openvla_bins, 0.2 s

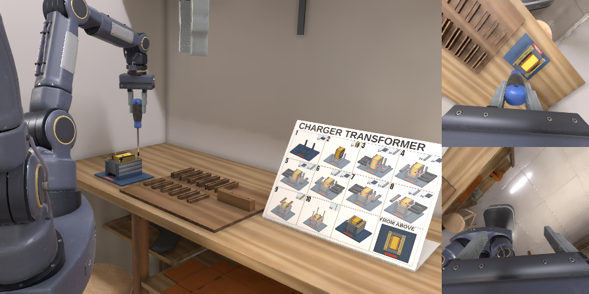R -40 -141 599, -3 97 24, 20 25 -95, 110. L -285 -129 1488, -3 96 27, -100 -4 4, 31. Base. Camera 493, 3 -97 -25

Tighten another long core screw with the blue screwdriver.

128 128 128 128 128 128 255 127 127 127 130 51 109 51 128 128 128
